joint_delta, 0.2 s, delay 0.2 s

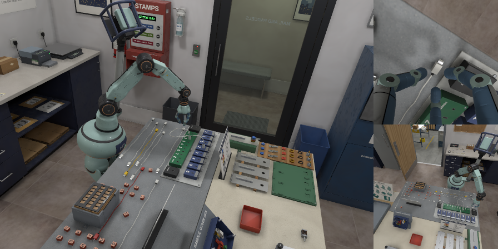R joints -33 27 101 -9 43 40, 419 274 942, 5 -1 -100, 100 0 5, 33, tips 0 -25 147, 21 12 147, -21 12 146. Torso joints 274. Base. Camera 885 -1425 2023, -21 82 -53, 95 30 8

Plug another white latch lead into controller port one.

R508538499494462500493t500506500i495497500m504498500 B500500500
